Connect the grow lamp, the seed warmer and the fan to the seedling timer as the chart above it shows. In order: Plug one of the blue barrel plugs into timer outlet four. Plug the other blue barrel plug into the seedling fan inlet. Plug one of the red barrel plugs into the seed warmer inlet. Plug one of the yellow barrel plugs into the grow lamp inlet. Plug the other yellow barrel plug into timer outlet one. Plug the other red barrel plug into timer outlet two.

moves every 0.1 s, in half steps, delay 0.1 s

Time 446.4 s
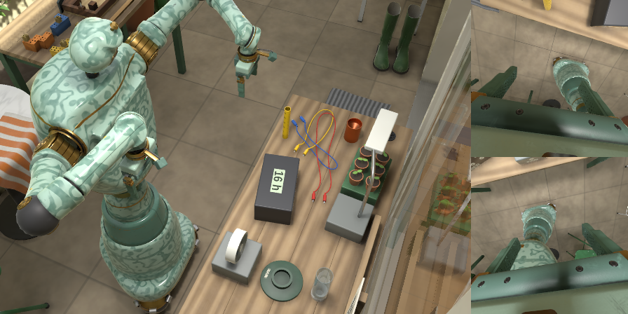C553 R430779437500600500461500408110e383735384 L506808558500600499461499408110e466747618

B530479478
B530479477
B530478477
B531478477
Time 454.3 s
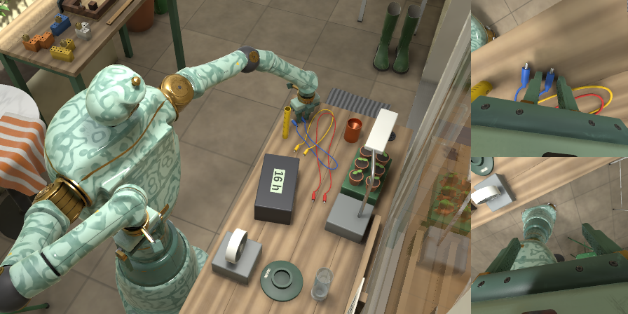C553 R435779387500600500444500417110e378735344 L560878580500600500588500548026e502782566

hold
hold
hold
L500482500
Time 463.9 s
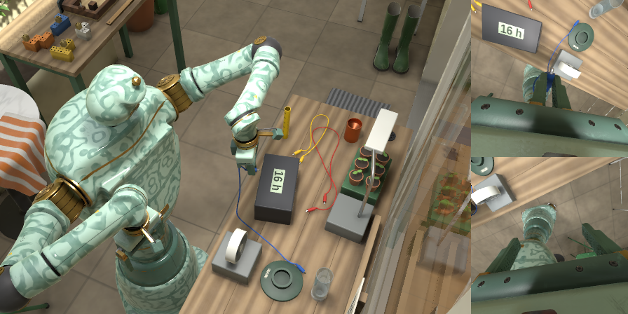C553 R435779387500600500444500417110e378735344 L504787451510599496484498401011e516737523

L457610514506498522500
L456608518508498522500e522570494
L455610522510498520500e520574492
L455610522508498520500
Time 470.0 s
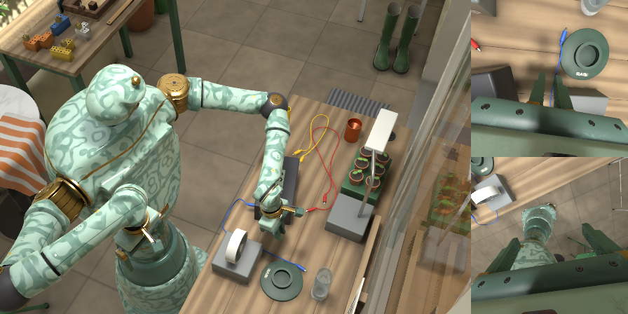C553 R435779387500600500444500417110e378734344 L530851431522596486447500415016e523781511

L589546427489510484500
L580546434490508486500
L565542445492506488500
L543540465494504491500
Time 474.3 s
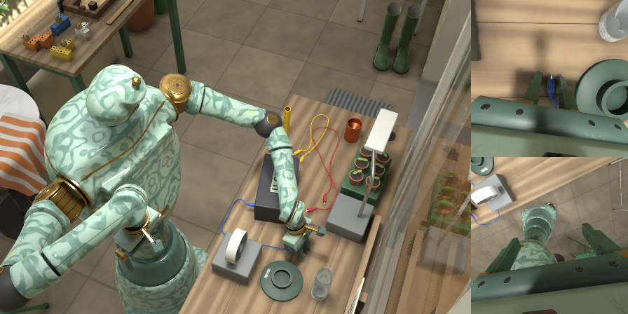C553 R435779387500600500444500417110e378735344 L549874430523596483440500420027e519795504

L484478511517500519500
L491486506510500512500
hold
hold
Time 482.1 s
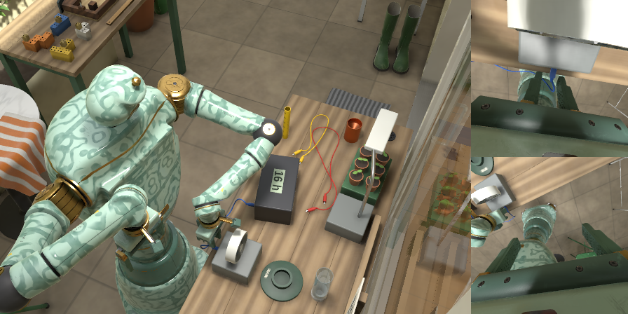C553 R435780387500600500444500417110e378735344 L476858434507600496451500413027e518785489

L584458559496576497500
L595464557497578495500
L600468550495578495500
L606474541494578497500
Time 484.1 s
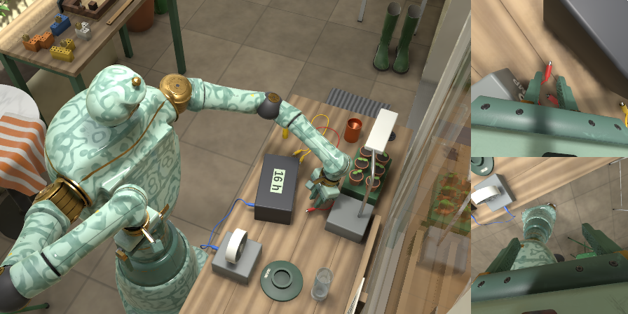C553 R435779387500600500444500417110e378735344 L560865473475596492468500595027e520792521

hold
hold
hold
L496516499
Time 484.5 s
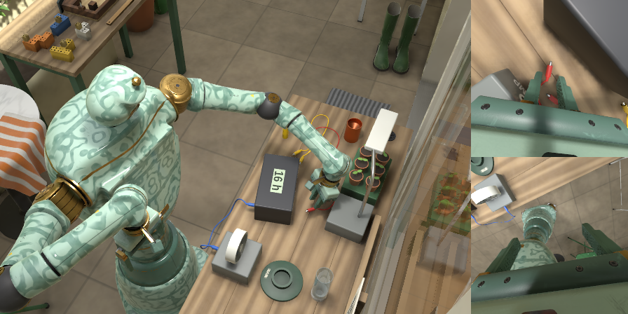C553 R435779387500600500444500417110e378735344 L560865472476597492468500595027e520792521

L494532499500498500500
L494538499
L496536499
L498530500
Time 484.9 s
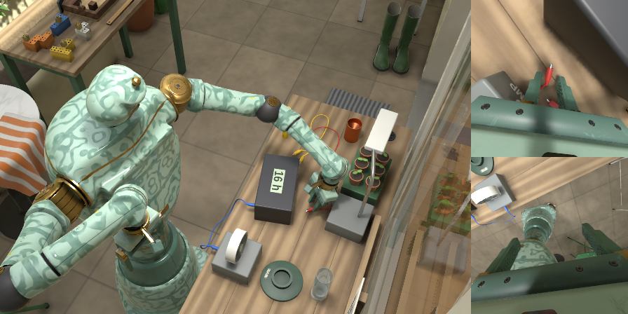C553 R435779387500600500444500417110e378735344 L559872472475597492467500595027e519796519

L498524500
L500512502
hold
L500500500
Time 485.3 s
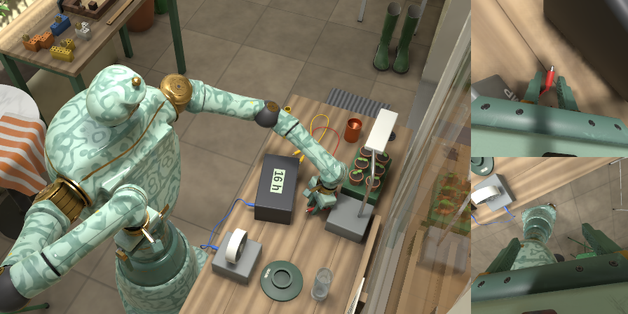C553 R435779387500600500444500417110e378735344 L559876472475597492467500595027e518797517

L500500500500500500473
hold
hold
hold
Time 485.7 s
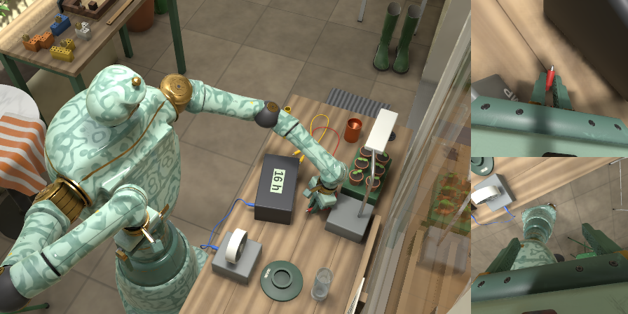C553 R435779387500600500444500417110e378735344 L559876472476597492467500595011e518798517

hold
hold
L500480502500496500500
L501462504500488500500
L503452515498468498500
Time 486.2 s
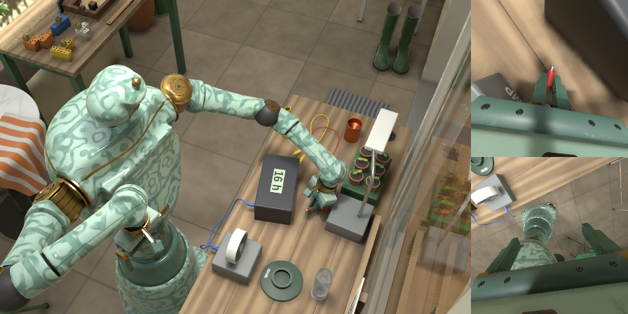C553 R435780387500600500444500417110e378735344 L559874472476597491465500594011e519797518

L508450524496446497500
L512452533494436497500e496464577
L514458535494432497500e492464574
L517464538496430497500
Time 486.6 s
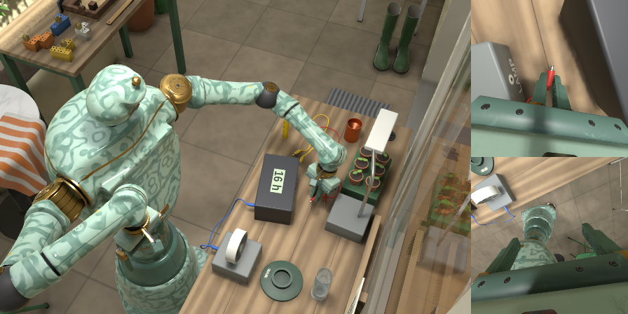C553 R435779387500600500444500417110e378735344 L562862479486597480427504569011e518788536

L520470543497430495500
L525476550497432495500
L525482552499432496500
L527484552499432494500
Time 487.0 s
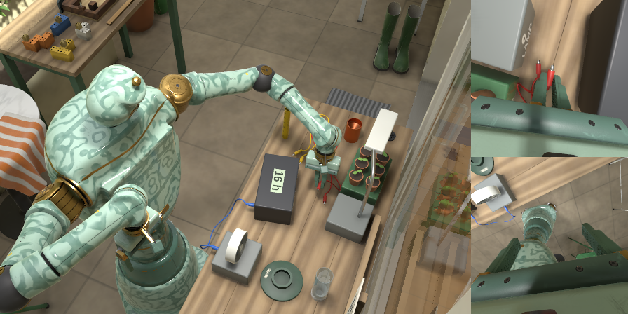C553 R435779387500600500444500417110e378735344 L566858487499597474405507529011e515785546

L529486552499432494500
L530492555501432494500
L531498553501432494500
L533506549501432494500
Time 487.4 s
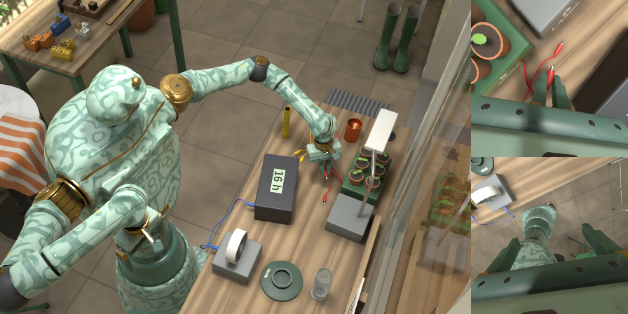C553 R435779387500600500444500417110e378735344 L573856499515596479403511479011e511781554

L536514548503432494500
L538520548503430494500e506500491
L536524544503432494500
L532530533505436495500
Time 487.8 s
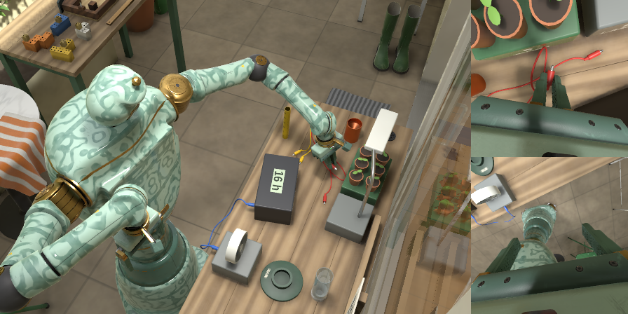C553 R435779387500600500444500417110e378735344 L581859509527596491427514433011e511781555

L526538521505442497500
L521536508503460496500
L515528499502480498500
L507516497
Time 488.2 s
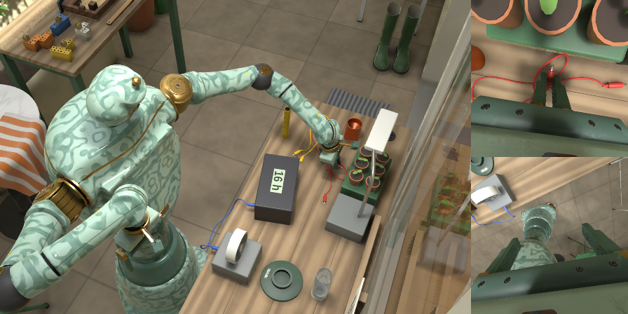C553 R435780387500600500444500417110e378735344 L586867513530595504455517412011e514785548

hold
hold
hold
L506498499
L515498499498500500500
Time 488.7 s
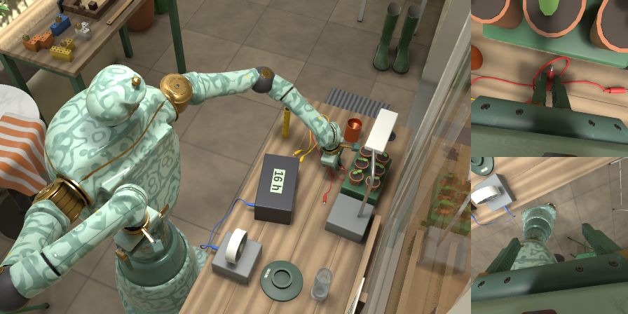C553 R435779387500600500444500417110e378735344 L587868513529595505456518412011e515786546

L518498499
L516498499
L511498498
L509498498
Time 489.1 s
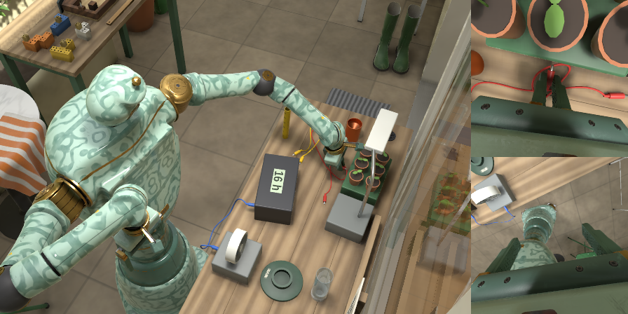C553 R435779387500600500444500417110e378735344 L590868512529596504456517412011e516787543

L509498496
L509498494
L511498494
L516500493
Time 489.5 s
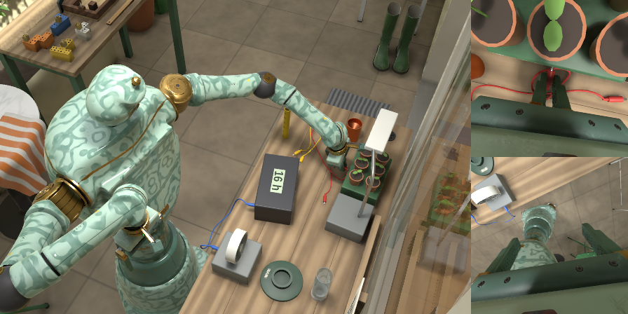C553 R435779387500600500444500417110e378735344 L592868512529596504456517412011e517788541

L520500492
L520500492
L518500491
L511500496
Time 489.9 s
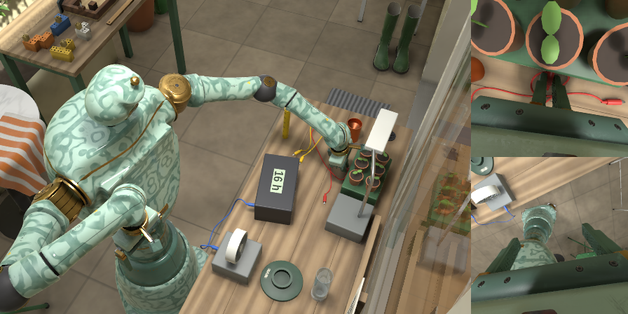C553 R435779387500600500444500417110e378735344 L593868511528596504456517412011e517789537

L504500499
L498500502
L496500501
hold
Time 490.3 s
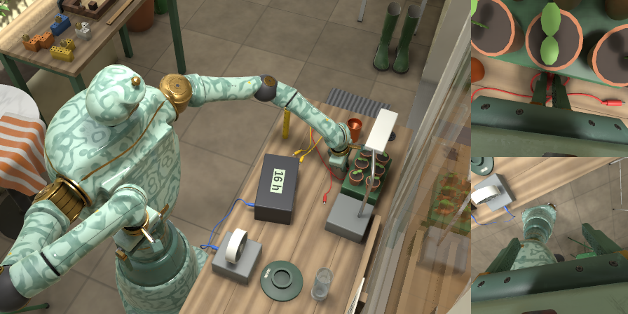C553 R435779387500600500444500417110e378735344 L593868511529596504456517412011e517788539

hold
L498500500500500500513
L498498498
L496486499
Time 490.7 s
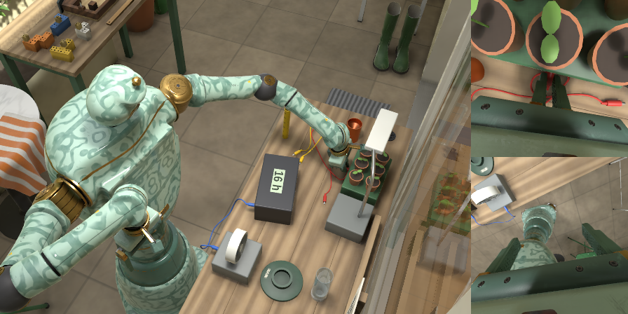C553 R435779387500600500444500417110e378735344 L593868511530595504457517412022e517788539

L491474502
L489464504500504500500
L487462506500514502500
L467474512498538508500
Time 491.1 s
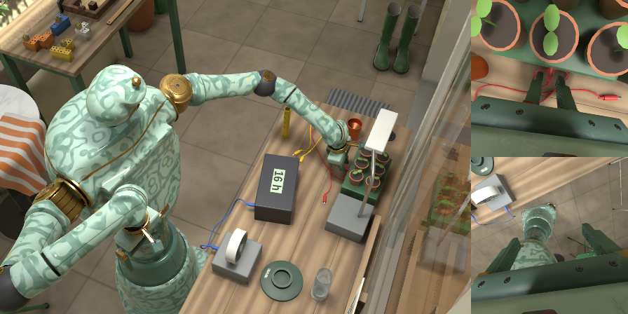C553 R435779387500600500444500417110e378735344 L591862511530595503454517413024e516785545

L445490522498562512500
L431498530499578514500
L429500533501584515500
L425502532501588515500
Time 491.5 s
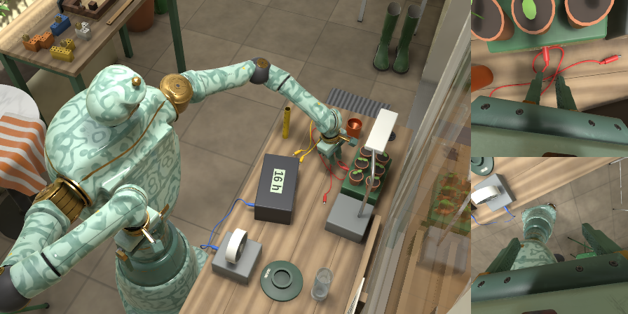C553 R435779387500600500444500417110e378735344 L582860515523597492424513437024e511782555

L425504532503586515500
L426502537506586513500
L428502537508584512500
L434508534508576510500
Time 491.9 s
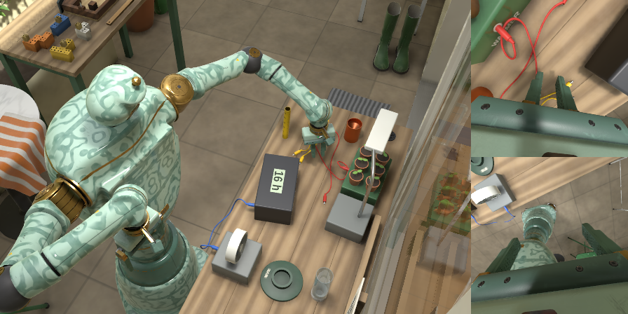C553 R435779387500600500444500417110e378735344 L566860522507599486400506495024e505779564

L446514528506564509500
L466522518503538507500
L484526509502516502500
L495518503
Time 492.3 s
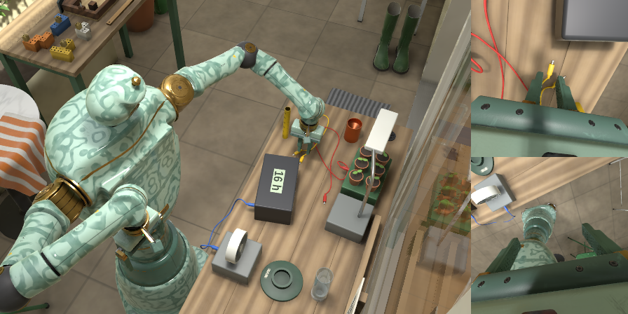C553 R435779387500600500444500417110e378735344 L555864528496599490409500541024e502778568

hold
L500500500
L500500500
L500502500
L500518500e508500491
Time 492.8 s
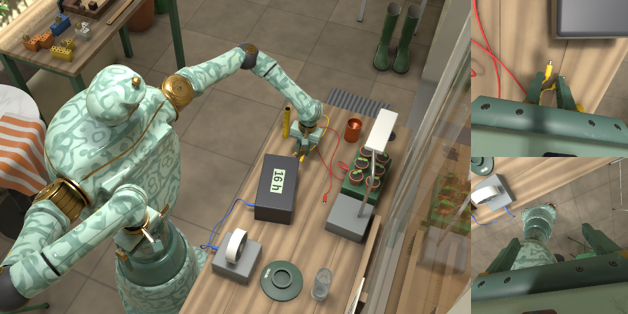C553 R435779387500600500444500417110e378735344 L555865528496599490409500541024e502779567

L500532500502498500500
L502538498
L500538500500498500500
L500530500
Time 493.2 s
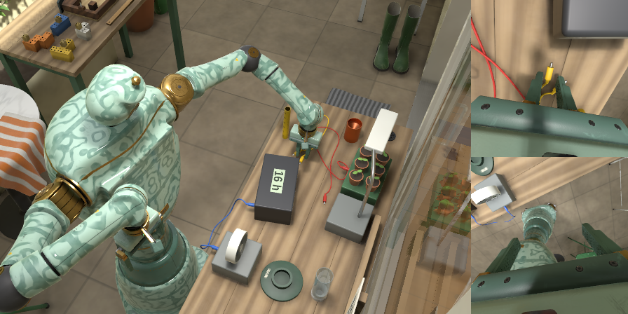C553 R435780387500600500444500417110e378734344 L555871528495599491409499540024e504780565

L500522502
L498512500
L498504500
hold
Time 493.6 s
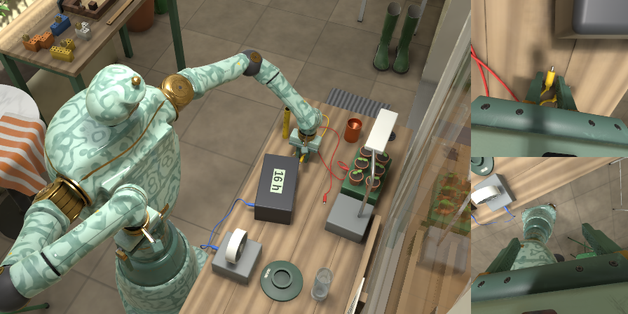C553 R435779387500600500444500417110e378734344 L555877528495599490408500540024e505783563

L500498500500500500476
hold
hold
hold
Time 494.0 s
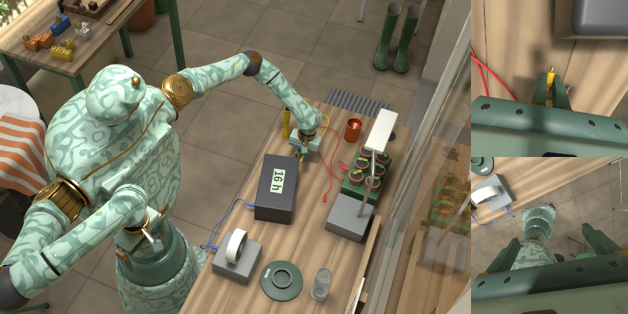C553 R435779387500600500444500417110e378734344 L555877528495599491408499540011e505783563

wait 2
L502482498500498500500
L506462491500490500500
L520450471500472498500
L530446449500452498500
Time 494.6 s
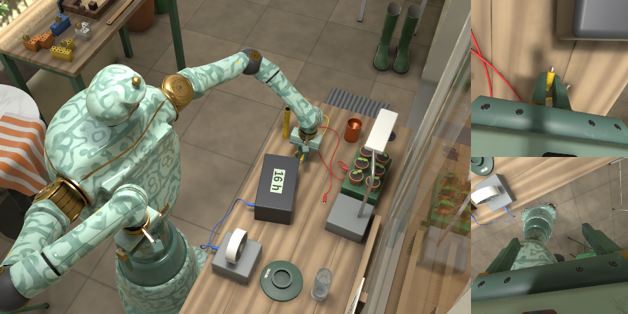C553 R435779387500600500444500417110e378734344 L556873527496599490407500537011e504781564

L530454426502440500500
L523466413502434500500
L514476405502430500500
L506482403500430498500
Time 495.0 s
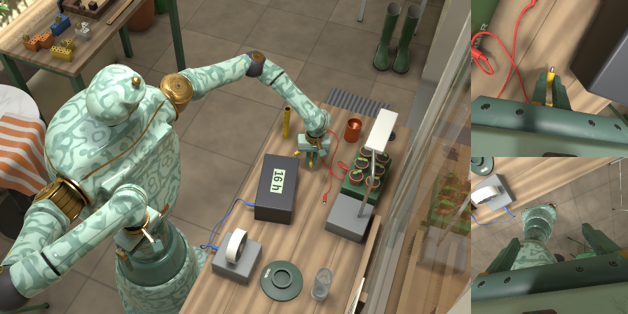C553 R435779387500600500444500417110e378734344 L562863513500600491400500496011e508781559

L503492401500430498500e531502447
L499500398500430500500
L501506400500430500500
L500512402502430500500
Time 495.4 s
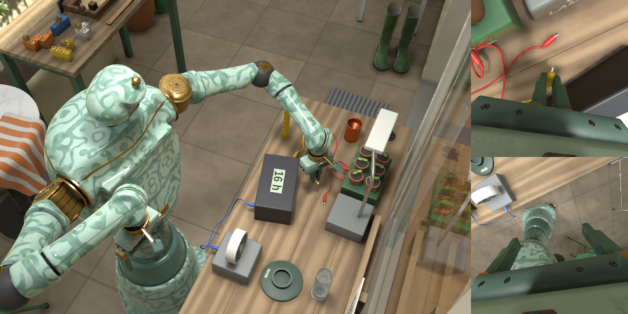C553 R435779387500600500444500417110e378735344 L563862489505600493419500441011e517783543

L509516412502436500500
L517520424500444498500
L518522450498464498500
L515524474498484500500
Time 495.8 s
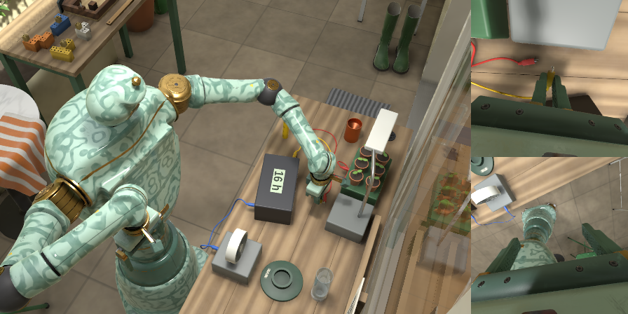C553 R435779387500600500444500417110e378735344 L565865473506600497449500414011e520786529

L507516493500494500500
hold
L500498502
hold
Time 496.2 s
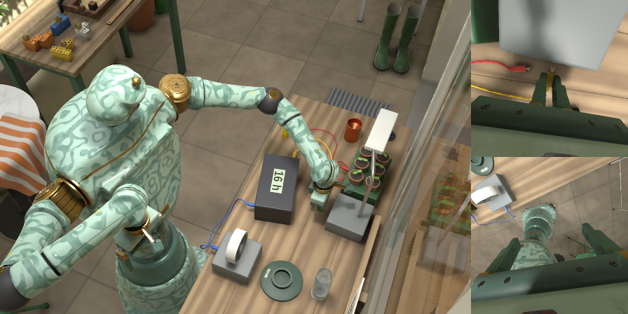C553 R435779387500600500444500417110e378735344 L567868469507600497456500410011e521788524

L502498500
L506498503
L509498504498500498500
L511498504
